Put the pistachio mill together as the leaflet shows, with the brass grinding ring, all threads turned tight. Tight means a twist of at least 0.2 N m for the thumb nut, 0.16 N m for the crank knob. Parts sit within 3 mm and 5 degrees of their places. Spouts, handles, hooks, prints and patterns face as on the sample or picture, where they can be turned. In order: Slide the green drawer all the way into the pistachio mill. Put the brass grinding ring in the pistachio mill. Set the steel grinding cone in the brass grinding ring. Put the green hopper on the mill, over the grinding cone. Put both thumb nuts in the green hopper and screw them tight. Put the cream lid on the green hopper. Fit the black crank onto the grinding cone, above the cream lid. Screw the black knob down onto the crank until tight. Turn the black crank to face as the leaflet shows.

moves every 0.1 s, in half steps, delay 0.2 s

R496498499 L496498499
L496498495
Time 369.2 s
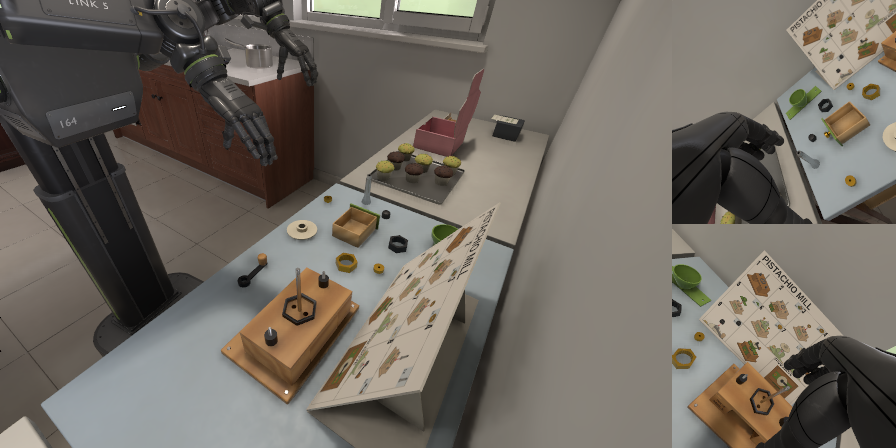C538 R464561381500600500589500455081t513490603i518589604m503590605r489590602l476588586e380509348 L473556482500600500411500546081t513510603i518411604m503410605r489410602l476412586e408520553

L499498489
L502498474
L506498459
L507498445
L509500436
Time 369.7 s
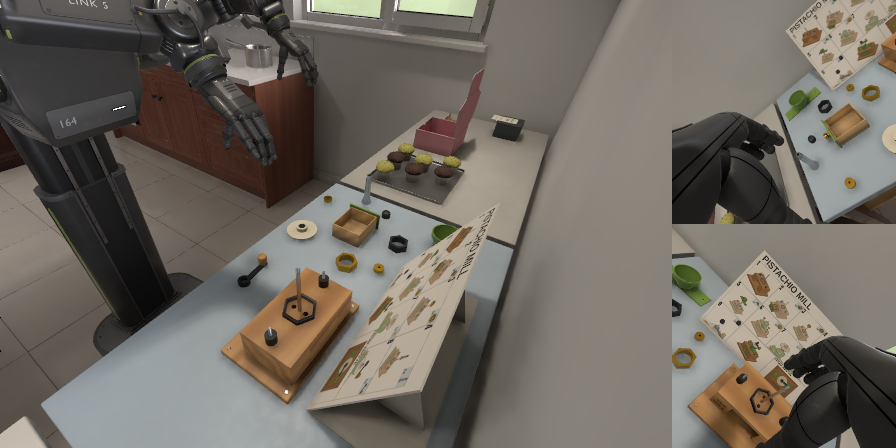C538 R464561381500600500589500455081t513490603i518589604m503590605r489590602l476588586e380509348 L474556480500600500411500546081t513510603i518411604m503410605r489410602l476412586e409520553

L507500442
L506500454
L503498470
L499498484
hold
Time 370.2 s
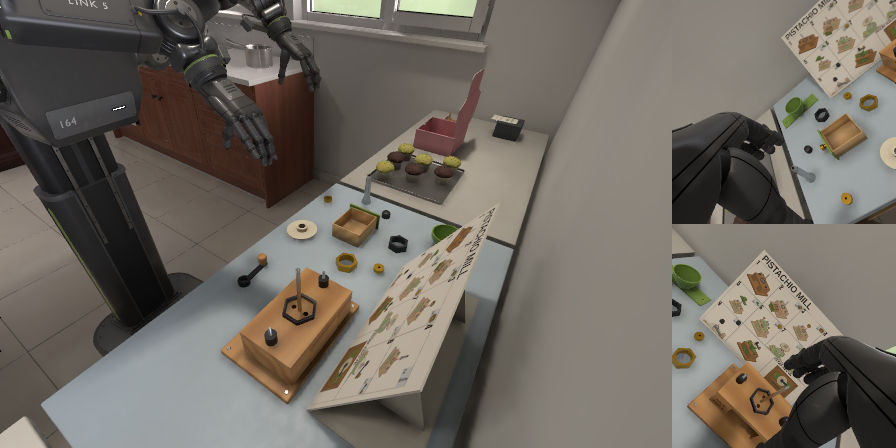C538 R464561381500600500589500455081t513490603i518589604m503590605r489590602l476588586e380509348 L476556470499600501411499546081t513510603i518411604m503410605r489410602l476412586e414509545

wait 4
L494498498
L493496499
hold
hold
L496498499
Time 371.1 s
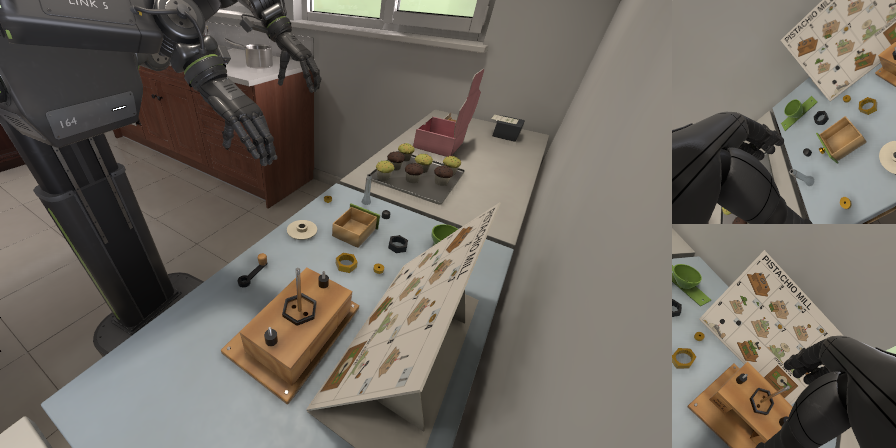C538 R464561381500600500589500455081t513490603i518589604m503590605r489590602l476588586e380509348 L476556468500600500411500546081t513510603i518411604m503410605r489410602l476412586e415507543

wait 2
B501500500
B506503498
R498500499 B515507496
B526512493
B535516490
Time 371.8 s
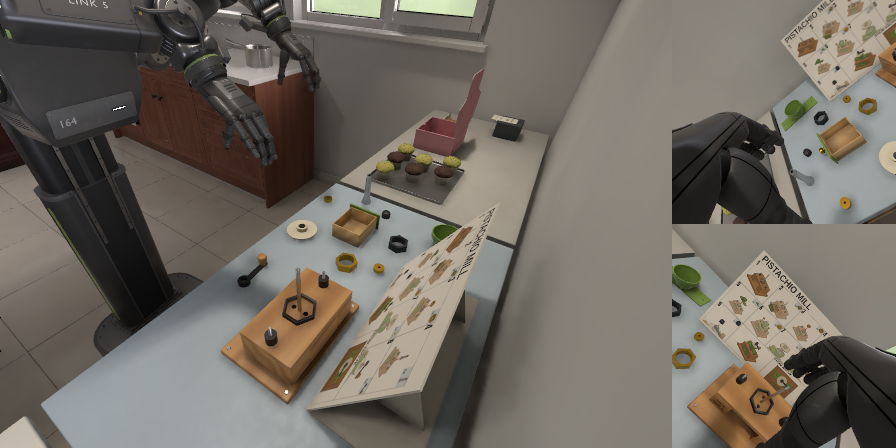C538 R464561381500600500589500454081t513490603i518589604m503590605r489590602l476588586e381509348 L476555468500600500411500546081t513510603i518411604m503410605r489410602l476412586e416507543

B543519488
B548522487
B551523486
B553523485
B552523485
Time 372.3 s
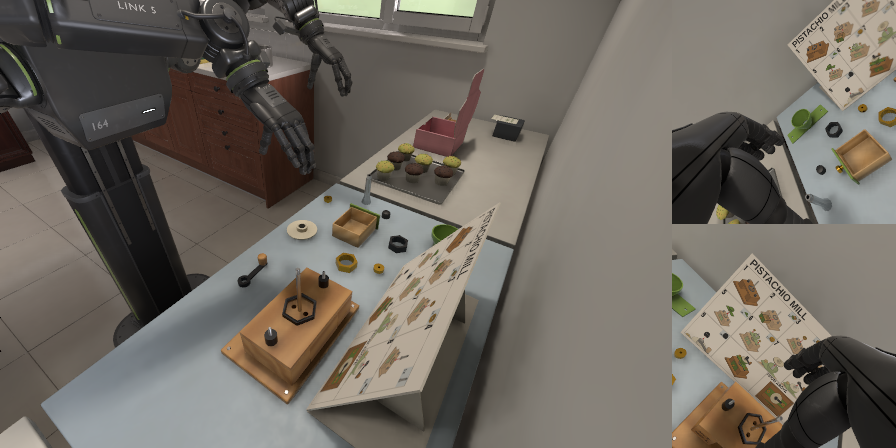C538 R484561375500600500587500451081t513490603i518589604m503590605r489590602l476588586e399509346 L499556461500600500413500549081t513510603i518411604m503410605r489410602l476412586e441507538

B549522486
B544520487
B537517490
B528513492
B519508495
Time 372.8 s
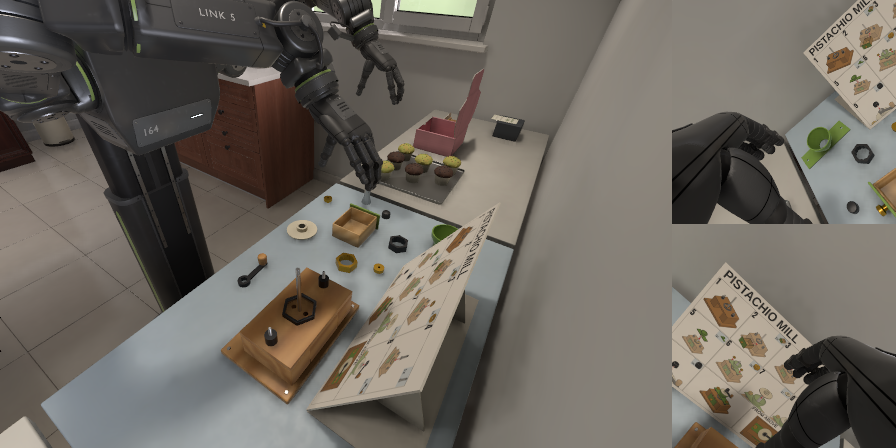C538 R510561365499600500584500446081t513490603i518589604m503590605r489590602l476588586e422509340 L530556450499600500416499554081t513510603i518411604m503410605r489410602l476412586e475507531

B509504497
hold
hold
hold
hold
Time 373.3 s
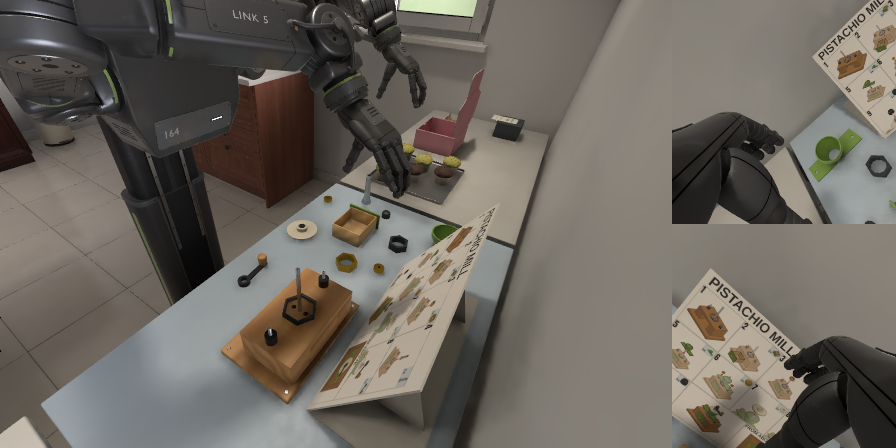C538 R517561361500600500583500445081t513490603i518589604m503590605r489590602l476588586e430509338 L539556446500600500417500555081t513510603i518411604m503410605r489410602l476412586e486507528

hold
hold
hold
hold
hold
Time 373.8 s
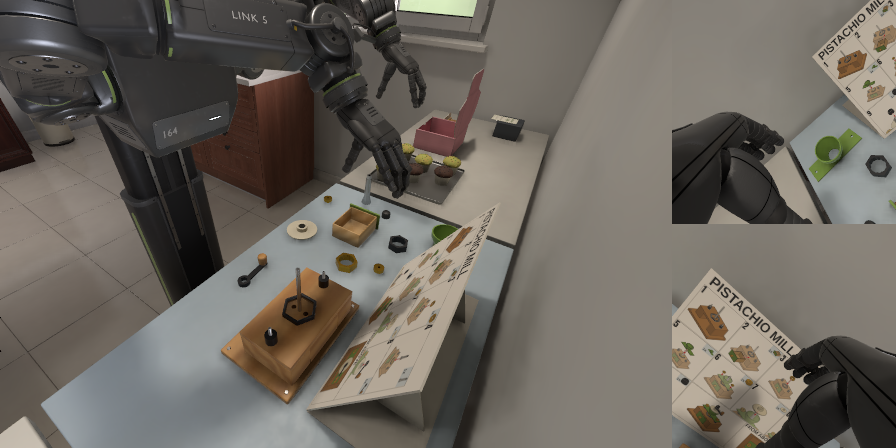C538 R518561361499600500583500445081t513490603i518589604m503590605r489590602l476588586e430509338 L539556446499600500417500555081t513510603i518411604m503410605r489410602l476412586e487507528

Lr500504501
Li501500500m501500500r500524499l501513505
Li502500500r501550481l504539502
Lm502500500r502549459l506553481
Lr502528457l505538461
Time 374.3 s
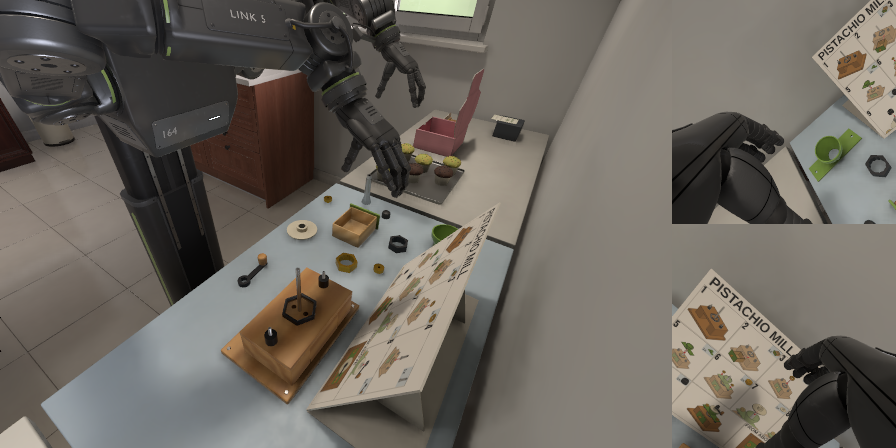C538 R517561361500600500583500445081t513490603i518589604m503590605r489590602l476588586e430509338 L539556447500600500417500555081t513510603i518411604m504410605r489419603l477415588e487507528

Ll502515466
Ll500499483
Lr500499497l500499495
L499500502
L503510510500502500500
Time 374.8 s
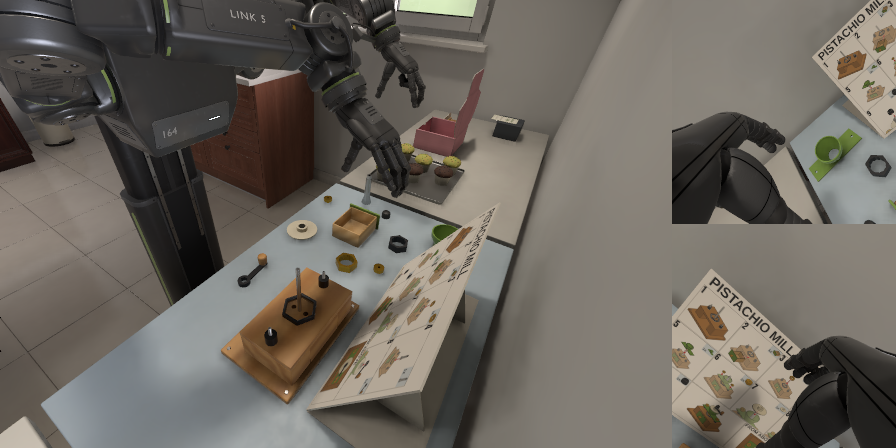C538 R517561361500600500583500445081t513490603i518589604m503590605r489590602l476588586e430509338 L539556447500600500417500555081t513511603i520411604m506410605r491467557l482467553e486507528

L510530526502508501500l500500499
L518562545502516501500
L523600556503526502500
L518638552503536502500e511652544
L503668532502548504500e514674531
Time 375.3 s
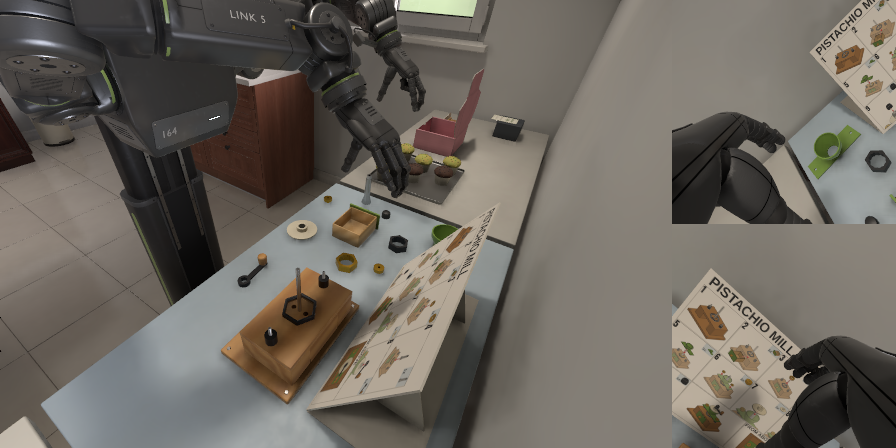C538 R517561361500600500583500445081t513490603i518589604m503590605r489590602l476588586e430509338 L540560450499600500419499558081t513511603i520411604m506410605r491466555l482467551e487512531

L484684501500558503500e511686511
L465682467500562500500e510680490
L450662441498562496500e508668473
L446628433496556495500e507640465
L456586443496542495500e505598468
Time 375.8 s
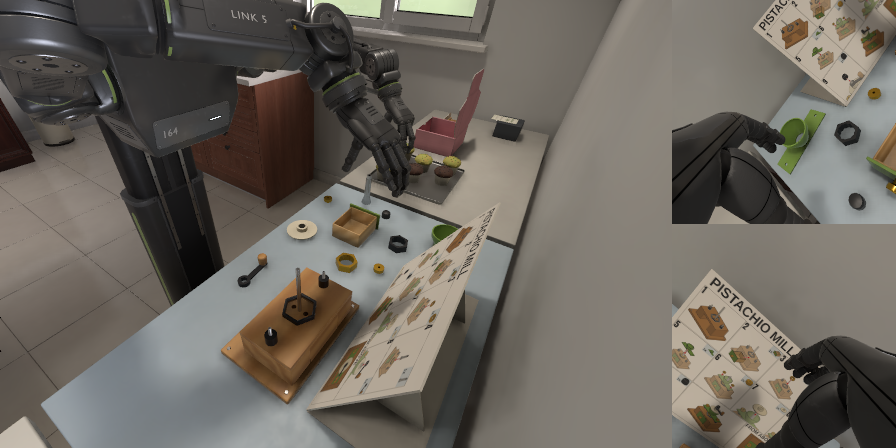C538 R517561362500600500583500445081t513490603i518589604m503590605r489590602l476588586e430509338 L542591455497600502441497581081t513511603i520411604m506410605r491466555l482467551e489545536

L471548462e504554478
Le503526487
hold
hold
hold
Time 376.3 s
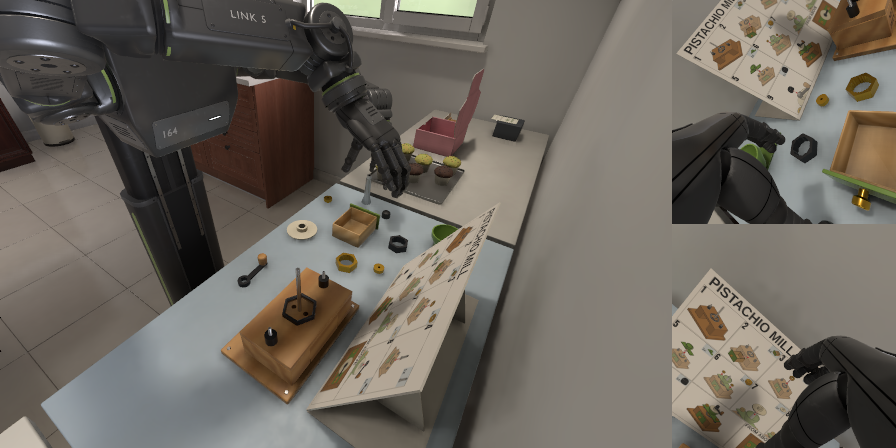C538 R517561361500600500583500445081t513490603i518589604m503590605r489590602l476588586e430509338 L534609445500600500464500593081t513511603i520411604m506410605r491466555l482467551e490563532

hold
L496502499500508500500t500496501i500507501m500504500
L493506499500518500500t500490501i500513501m500510500
L490516497500532500500t500489501i500514501m500512500
L487524497500546500500t500487500i500511500m500512500
L484532495500562500500t500489500i500504500m500511500
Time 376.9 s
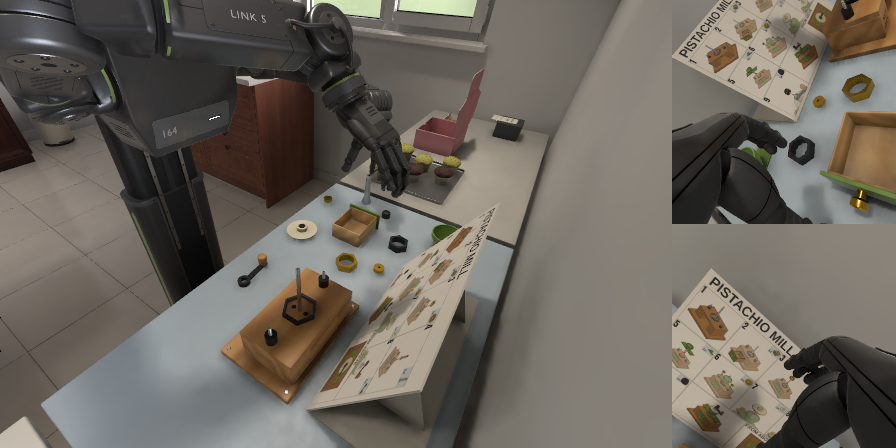C538 R517561361500600500583500445081t513490603i518589604m503590605r489590602l476588586e430509338 L534610445500600500468500595077t513506604i520419605m505415605r491466555l482467551e490564531

L479538494500574500500t500495500i500504500m500505500
L478542493500582500500t500498500i500501500m500501500
L476542492498584499500t500490500i500505500m500503500r500500499l501500499e521544450
L479540491497580500500t500498500i500501500m500502500r501500500e527526452
L481536492500570500500t500492499i500505499m500505499r500500499e532510456
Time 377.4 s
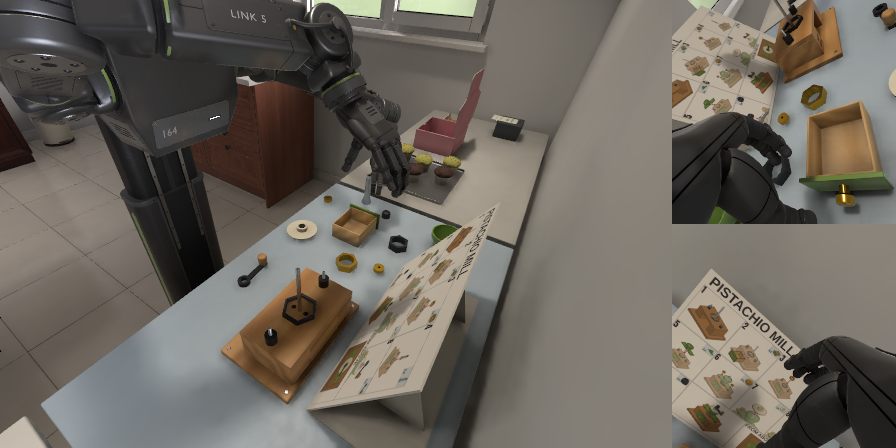C538 R517561361500600500583500445081t513490603i518589604m503590605r489590602l476588586e430509338 L531617444500600501508499600051t513493605i520429606m505428605r491466555l482467551e491571526

L486526495500554500500t500503500i500499500m499500500r500500501e527502465
L488518496500540500500m500499500e521500473
L491510498t500505500e513500483
hold
hold
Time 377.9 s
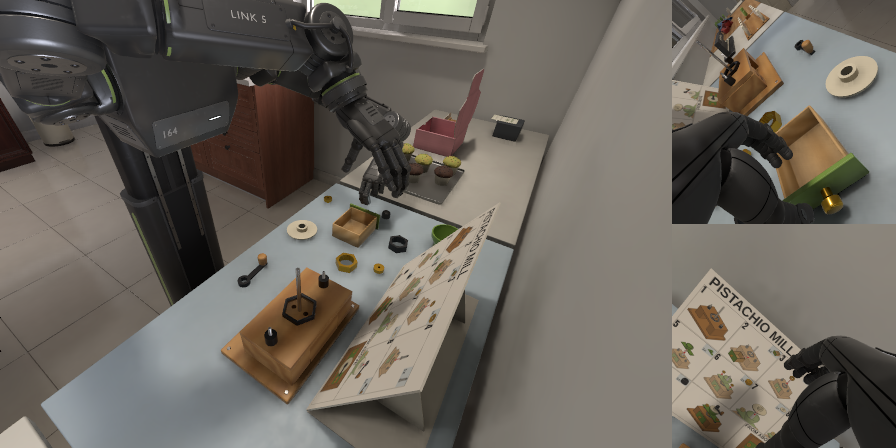C538 R517561361500600500583500445081t513490603i518589604m503590605r489590602l476588586e430509338 L528624443500600500551500586045t513489605i520432605m505431605r492466556l482467550e496574519

hold
hold
L497506500
L497514500e502498497
L497528500e504496498
L497538500
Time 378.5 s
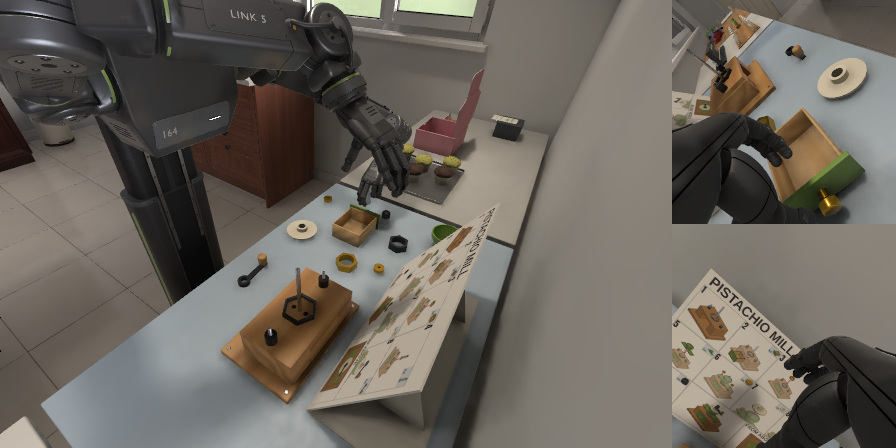C538 R517561361500600500583500445081t513490603i518589604m503590605r489590602l476588586e430509338 L528625443499600500555500584048t513491604i520431606m505430605r492466556l482467550e497573518

L496546502
L497548500500500497500
L497548500
L497544500
L497534500
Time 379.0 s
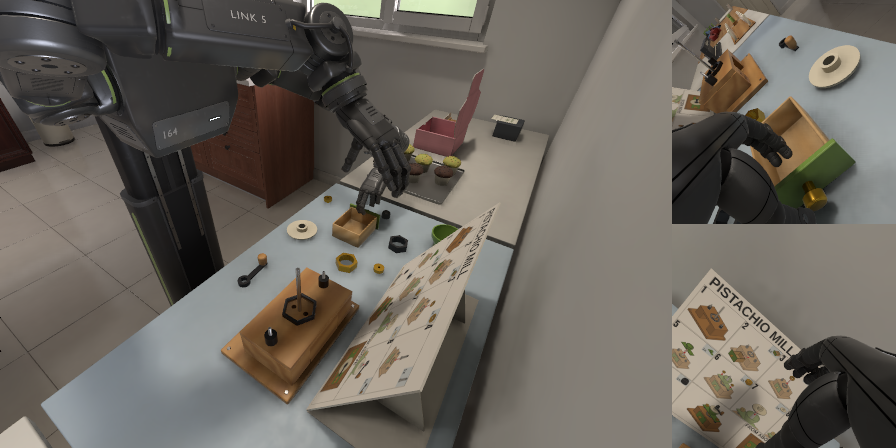C538 R517561361500600500583500445081t513490603i518589604m503590605r489590602l476588586e430509338 L528633443500600500555500584048t513491604i520431606m505430605r492466556l482467550e497574517

L497524500500500500500
hold
hold
hold
hold
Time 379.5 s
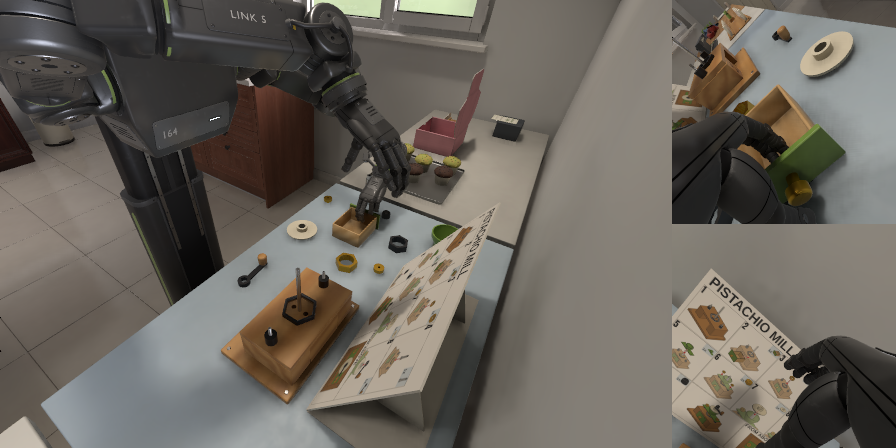C538 R517561361500600500583500445081t513490603i518589604m503590605r489590602l476588586e430509338 L528639443500600500555500583048t513491604i520431606m505430605r492466556l482467550e496577516

Lt500496500i500502500m500503500
Lt500494500i500504500m500505500
Lt500494500i500505500m500505500
Lt500495500i500505500m500505500
Lt500496500i500506500m500505500
Lt500497500i500506500m500505500
Lt500496500i500506500m500505500
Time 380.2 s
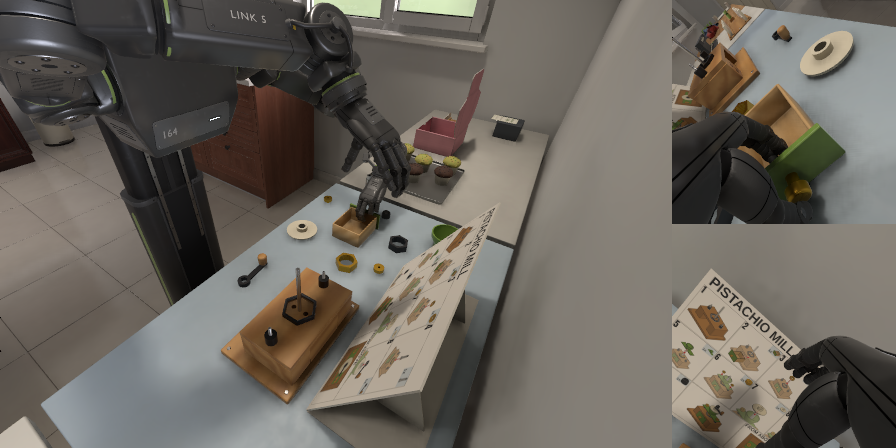C538 R517561361500600500583500445081t513490603i518589604m503590605r489590602l476588586e430509338 L528639443500600500555500584037t513485604i520436606m505436605r492466556l482467550e496577516

Lt500499500i500506500m500505500
Li500502500m500501500
Lt501489497i500505498m500504498r500500498l500500499
Lt502477494i499509497m500507497l500500498
Lt502472491i498513496m499511496r500500497
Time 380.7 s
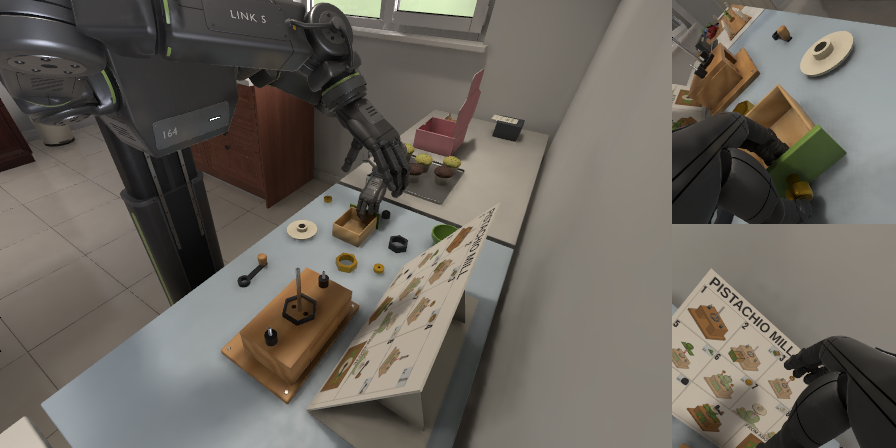C538 R517561361500600500583500445081t513490603i518589604m503590605r489590602l476588586e430509338 L528639443500600500555500584030t513484605i520442606m505442605r492466556l482467550e496577516

R496500499 Lt502474492m499511496l501500498
R486502492500496500500 L497492500t502474492i498515496m499512496r500500498l501500498
R474504485500492500500 L496486499r500500498
R451510469500486500500 L492472494500496500500t503474491r500500498l500500498
R427514454500480500500 L483460487501492498500
R404520438500472500500e401516426 L466448471501484498500m500512495r500500498l500500498
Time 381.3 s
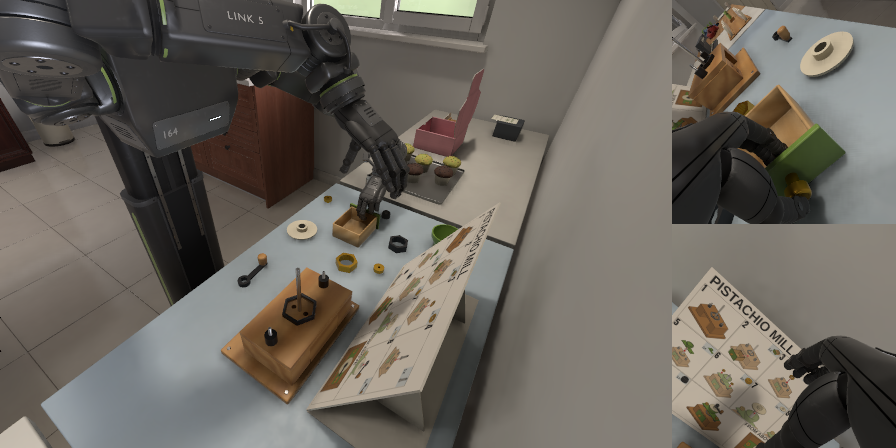C538 R516562361500600500584500446081t513490603i518589604m503590605r489590602l476588586e429509337 L528639443500600500555500584026t512481604i519442606m505442605r492466552l483467547e496577516

R388524429501466498500e379524421 L449442458501474498500
R381526425500464500500e366532424 L428440439501464498500i499515495r500500498l500499498
R378528423502462501500e358542432 L414442428503456500500
R378528423502462501500e353550444 L402444421503454500500
R378528423502462501500e349556456 L397446417500452500500r500499499l500499499
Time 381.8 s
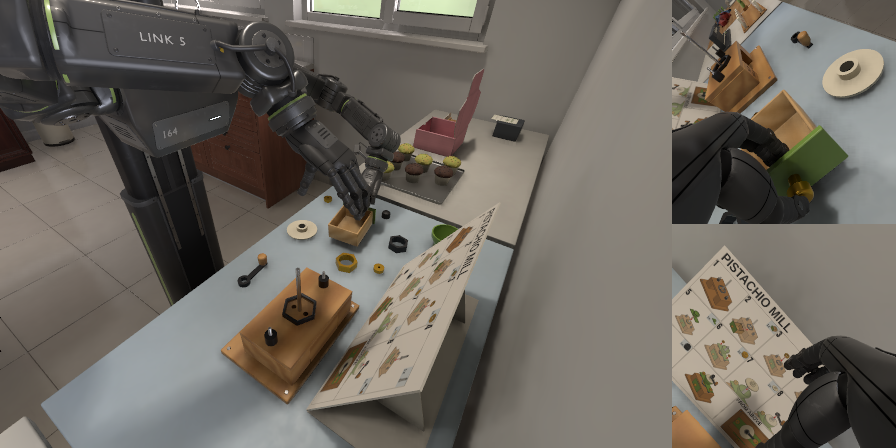C538 R499566349500600500593499463081t513490603i518589604m503590605r489590602l476588586e409513323 L521629437501600502544498590026t513481604i519442606m505442605r492466549l482467544e496573519

R378528423500462500500e351560470 L393450417500452500500
R378528423500462500500e353560484 L390452417500452500500
R378528423500462500500 L389458419502452501500
R378526423500464500500 L389460419502452501500r499499499e510566409
R378528423502462501500 L390464417502450501500e519554388
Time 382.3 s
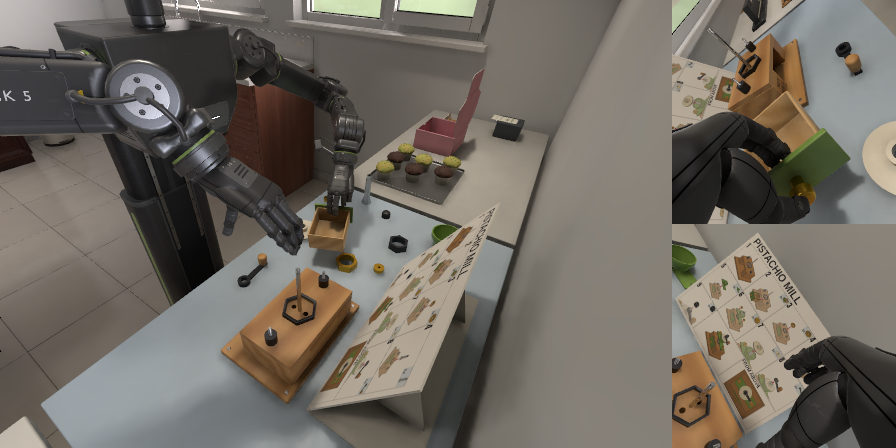C538 R475571333500600500599500488081t513490603i518589604m503590605r489590602l476588586e379523314 L502620421501600505514495599026t513481604i520442605m505442605r492466548l482465543e497576516

R379528424502464501500 L390466417500450500500e536526369
R388526429502466501500 L388472416499450502500e570458344
R399522437500468500500 L388478416500450503500e599380311
R422516450500474500500 L393488419500450503500e591310269
R443512463500482500500 L400500423504446501500e548280239
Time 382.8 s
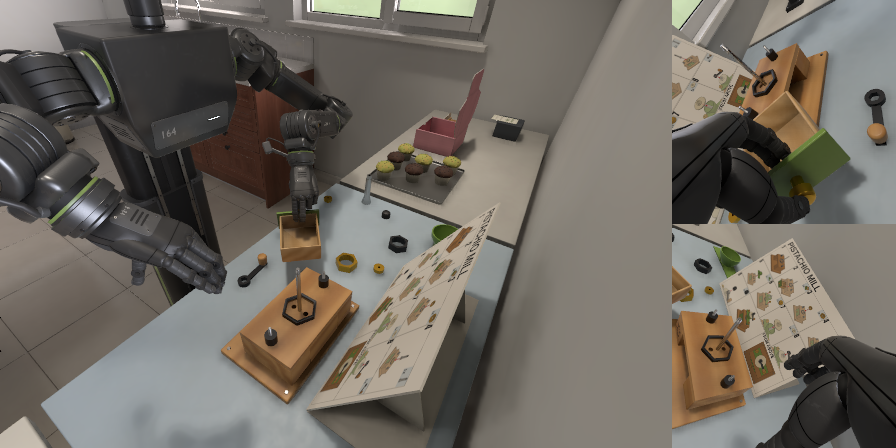C538 R451577318501600501599499513081t513490603i518589604m503590605r489590602l476588586e354536317 L479613404499600507481493598026t513481604i520442605m505442605r491465547l482465542e502584493

R465508480 L409514424506442499500e489284233
R481502492499494502500 L416526422506436499500e431324246
L425542421504432501500e396380285
L432554422503432502500e378442324
L444564429502436501500e388488367
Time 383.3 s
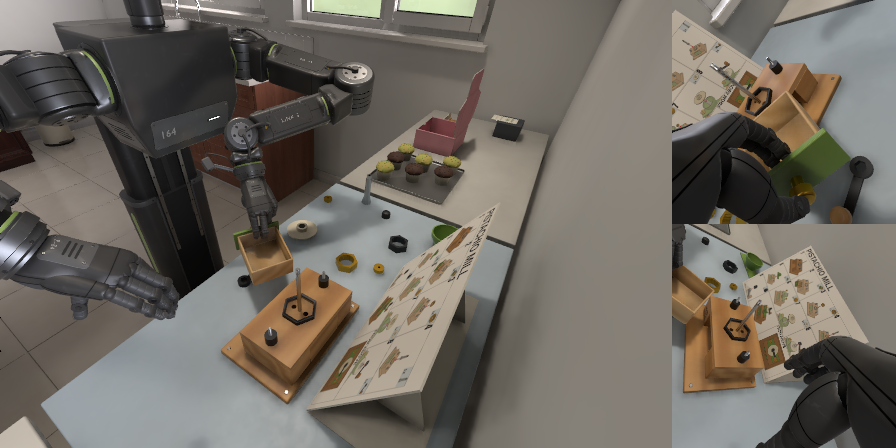C538 R440580310501600501597499525081t513490603i518589604m503590605r489590602l476588586e347541321 L458614387495600508448490585026t513481604i520442605m505442605r491465547l482465542e510548444

L458570437500440503500e404518402
R500498503e501500498 L473560454500452503500e426532435
L483546467500466503500e448534460
L491528483499480502500e469524478
hold
